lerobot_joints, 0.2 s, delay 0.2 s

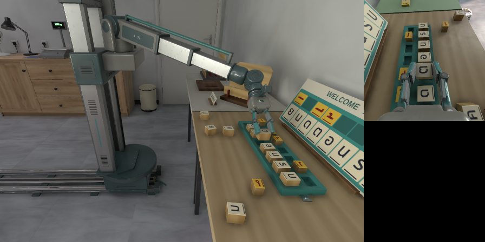R joints 33 76 170 171 125 56 82, 701 -607 77, -1 -80 -60, -100 1 0, 39. Torso joints 695. Base. Camera 372 -1203 421, 3 89 -46, 100 -3 1
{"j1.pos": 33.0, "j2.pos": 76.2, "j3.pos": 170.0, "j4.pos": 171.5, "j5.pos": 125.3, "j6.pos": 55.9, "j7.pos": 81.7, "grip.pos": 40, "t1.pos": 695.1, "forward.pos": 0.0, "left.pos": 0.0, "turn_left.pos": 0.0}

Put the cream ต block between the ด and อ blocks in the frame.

{"j1.pos": 33.1, "j2.pos": 75.3, "j3.pos": 172.2, "j4.pos": 173.6, "j5.pos": 125.0, "j6.pos": 55.5, "j7.pos": 82.4, "grip.pos": 0, "t1.pos": 695.1, "forward.pos": -0.1, "left.pos": 0.0, "turn_left.pos": 0.0}
